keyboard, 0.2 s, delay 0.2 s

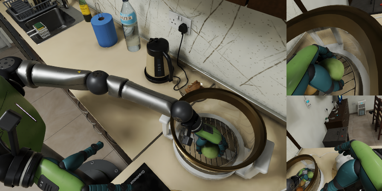R -109 392 114, 63 62 46, 59 0 -81, 96, tips 15 -12 123, 21 106 124, 4 106 125, -13 107 122, -28 104 102. L 176 727 254, 1 97 -25, -99 5 14, 55, tips 16 -16 124, 21 -85 126, 4 -87 125, -13 -89 122, -28 -86 109. Camera 815, -9 80 60, 99 11 0

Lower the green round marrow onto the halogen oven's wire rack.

L> f2 x14
